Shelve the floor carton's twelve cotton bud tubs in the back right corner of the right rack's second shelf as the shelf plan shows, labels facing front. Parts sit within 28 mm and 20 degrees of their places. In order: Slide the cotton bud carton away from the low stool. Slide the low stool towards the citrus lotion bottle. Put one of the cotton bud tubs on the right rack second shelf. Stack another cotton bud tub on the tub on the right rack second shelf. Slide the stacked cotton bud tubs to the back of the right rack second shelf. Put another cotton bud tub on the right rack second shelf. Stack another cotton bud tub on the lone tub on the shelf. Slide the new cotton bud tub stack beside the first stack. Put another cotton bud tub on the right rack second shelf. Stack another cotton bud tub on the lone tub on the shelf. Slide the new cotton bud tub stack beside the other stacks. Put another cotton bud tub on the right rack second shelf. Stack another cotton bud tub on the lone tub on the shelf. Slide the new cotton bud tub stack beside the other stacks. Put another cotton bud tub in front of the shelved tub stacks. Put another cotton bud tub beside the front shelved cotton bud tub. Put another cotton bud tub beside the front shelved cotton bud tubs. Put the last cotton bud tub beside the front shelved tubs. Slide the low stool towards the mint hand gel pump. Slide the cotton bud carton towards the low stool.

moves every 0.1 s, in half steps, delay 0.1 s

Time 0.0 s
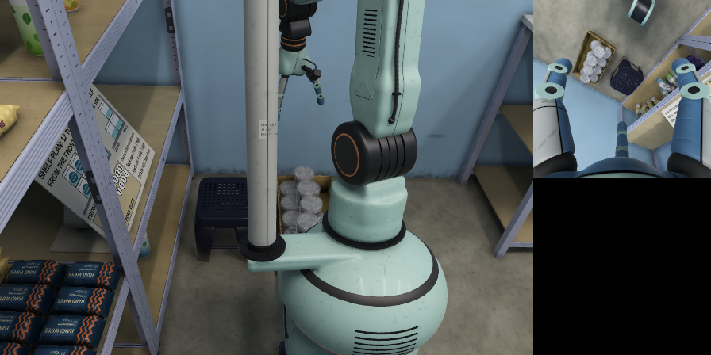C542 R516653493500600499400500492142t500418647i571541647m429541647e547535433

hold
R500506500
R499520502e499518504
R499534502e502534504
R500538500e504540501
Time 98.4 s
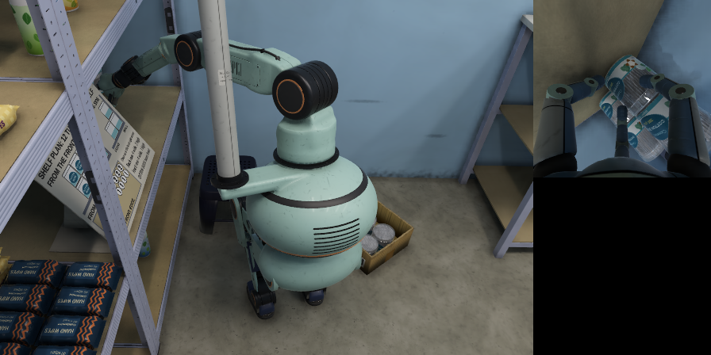C542 R344719602425559530445419521057t500463647i532518647m469518647e452640537

Ri499501500
hold
hold
R514500500498500496500
R534500499495500489500t500494500i504504500m495503500
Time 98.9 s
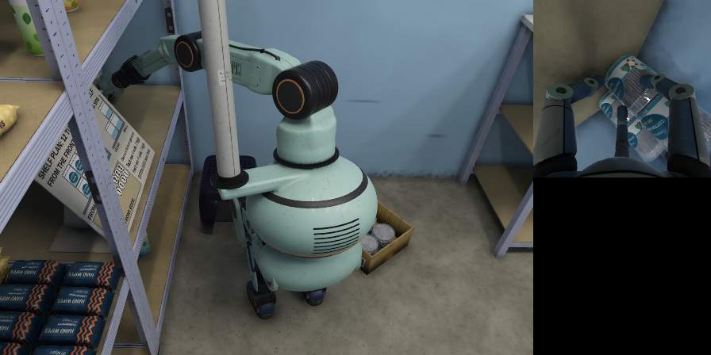C542 R344719602425559530445419521057t500463647i532518647m469518647e452641537

R564494498492500483500t500483500i515509500m484508500
R594490494489498473500t500472500i525514500m475514500
R616486490487496469500t500476500i523512500m477513500
R627484485487498469500t500484499
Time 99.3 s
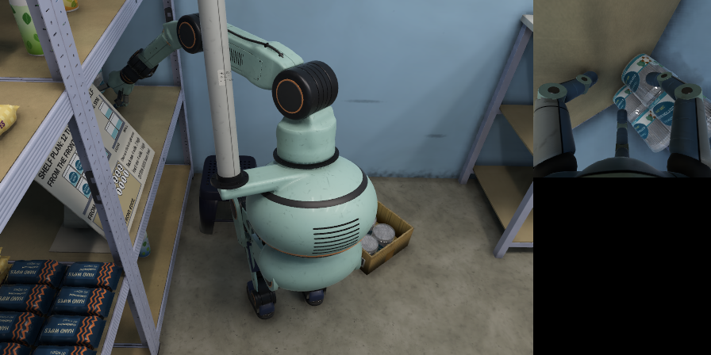C542 R357718601433569526435428525087t500448647i544526647m456525647e455625541

R632486489487498469500t500494499
R631490490486498471500
R631498493485502473500
R632506496483504476500
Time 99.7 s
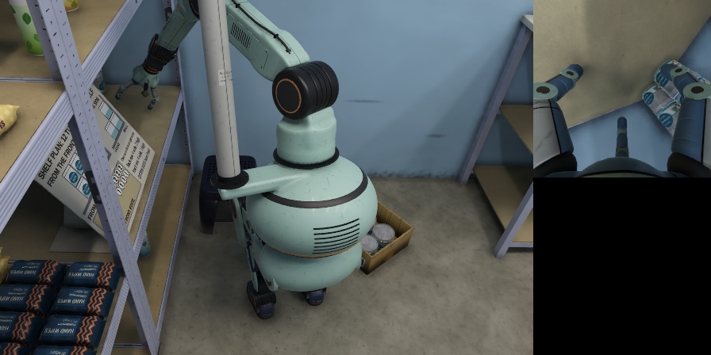C542 R385715598449584518421446529119t500433646i558533647m441534647e465604544

R629518499479506481500
R630528502479508485500
R623540505481510489500
R619552507481512492500
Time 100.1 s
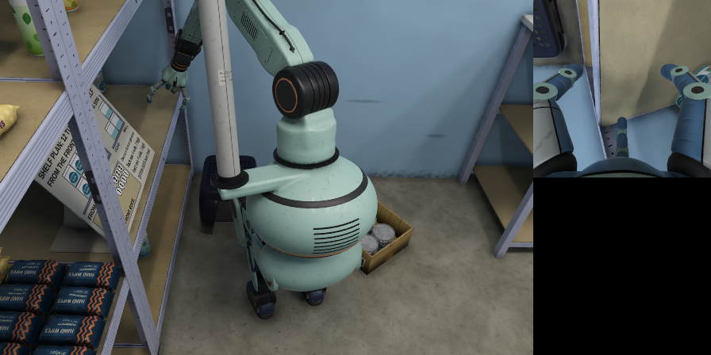C542 R414718597461592508417461540119t500432646i558533647m441534647e476597548

R615562506482512490500
R612568507485514490500
R611572504487514491500
R609572500488514492500
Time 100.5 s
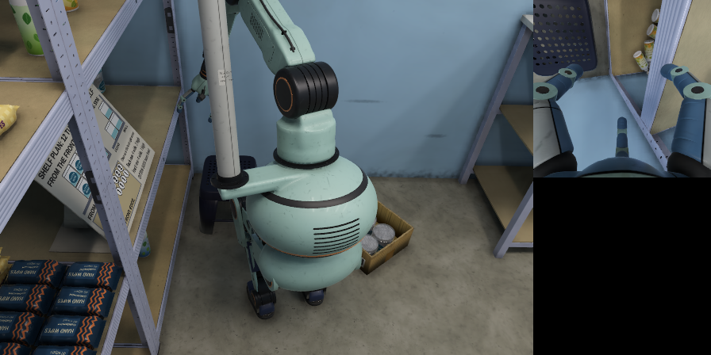C542 R439731598467594499419472552119t500432646i558533647m441534647e485601555

R606572498490514490500
R605574492490514490500
R606574488491516492500
R610572486491516492500
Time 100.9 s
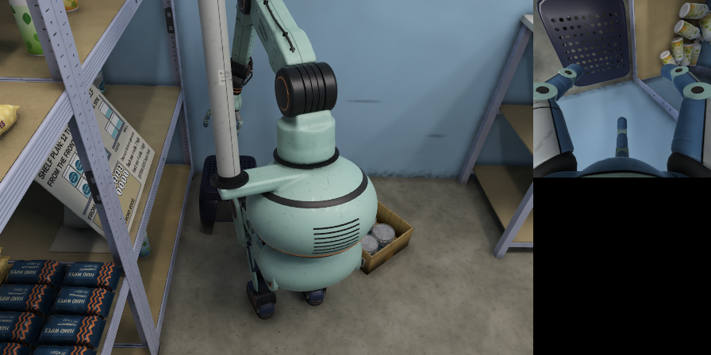C542 R463747597472596494424482562119t500432646i558533647m441534647e494611562

R611570484491516492500
R608566484493518493500
R612564482493518493500
R613562483496518492500
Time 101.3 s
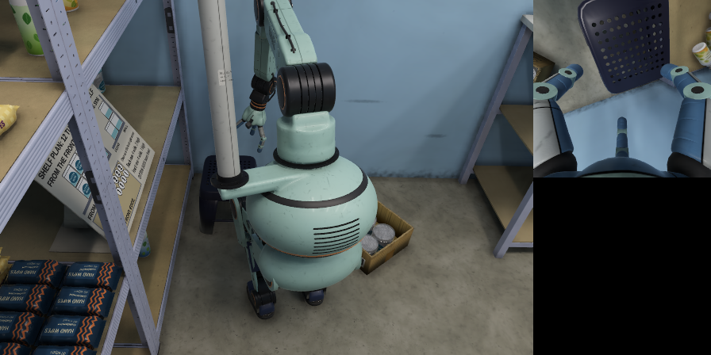C542 R487763594476597491432490573119t500432646i558533647m441534647e506621567

R615560485498518492500
R615556485498520492500
R615552485498520492500
R618550484501520491500
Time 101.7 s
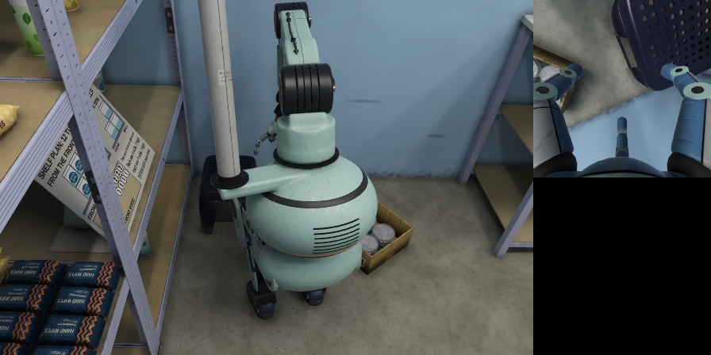C542 R512776590480598491443495582119t500432646i558533647m441534647e520632570

R619546485502520489500
R621542484502522489500
R621540484505522489500
R622540482506520487500
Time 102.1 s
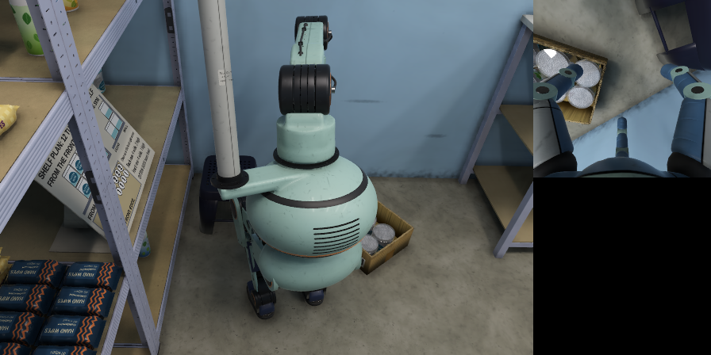C542 R539786586485599495456498590119t500432646i558533647m441534647e536641569

R617538478504520488500
R619542472504520488500
R615548467504520488500
R607554464504518488500
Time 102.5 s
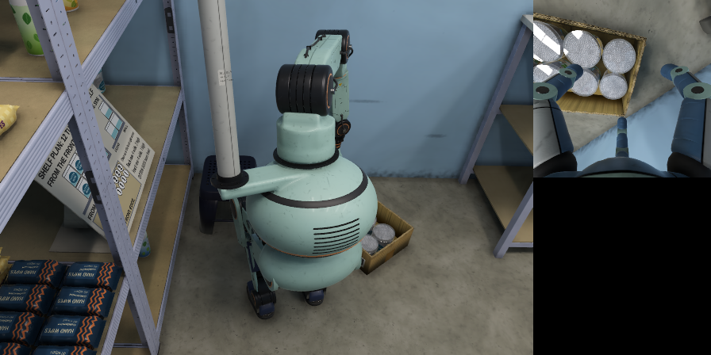C542 R566796581493600500471498596119t500432646i558533647m441534647e552650564

R591564466504516491500
R570570468503514492500
R541560480502508494500
R516542491501502496500
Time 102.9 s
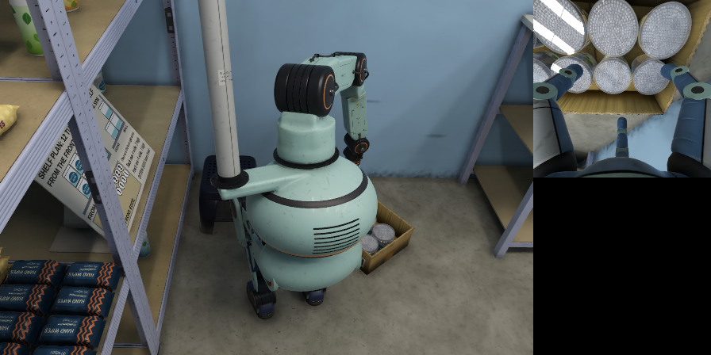C542 R586809573499600502483498598119t500432646i558533647m441534647e564664555

R504522498
R499506502501500498500
hold
hold
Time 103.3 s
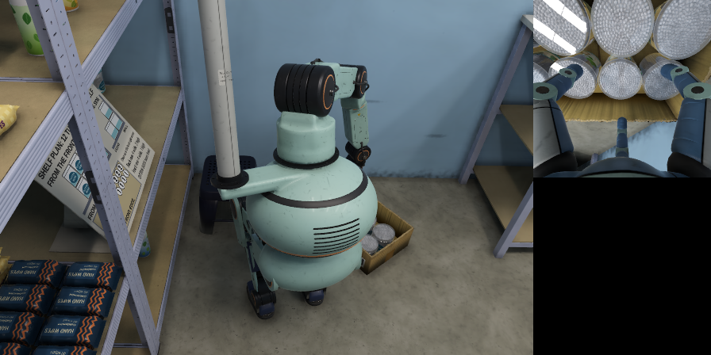C542 R588815572501600502484498599119t500432646i558533647m441534647e564671553

hold
hold
R501502498
hold
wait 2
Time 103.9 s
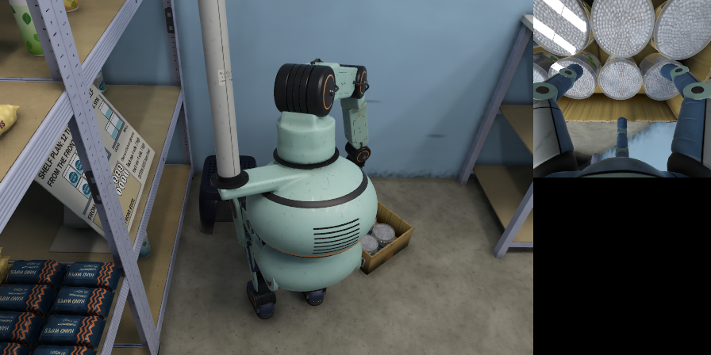C542 R588815572501600502484498599119t500432646i558533647m441534647e564671552

R499516497
R501532496
R501544498
R500550500
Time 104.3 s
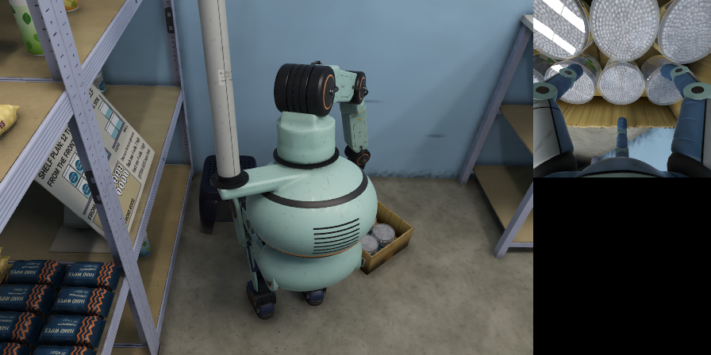C542 R588820571501600502484498599119t500432646i558533647m441534647e564675551

R500550500
R499542502
R500532500
R500520500t500508500i496498500m504498500
